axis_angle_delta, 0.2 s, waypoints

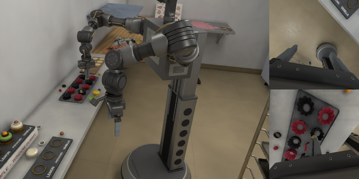R 479 -316 920, 0 0 -100, -99 -17 0, 2. L 474 442 1045, 0 0 -100, 0 -100 0, 110. Base. Camera 673 1217 1644, -30 -83 -47, -95 31 6

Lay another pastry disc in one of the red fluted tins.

right position: 1.6 4.5 -0.4; rotation: 0.80 -0.60 -0.02 0.2; gripper: 0.4
left position: 0.0 0.0 0.0
base: 0.0 0.0 0.0
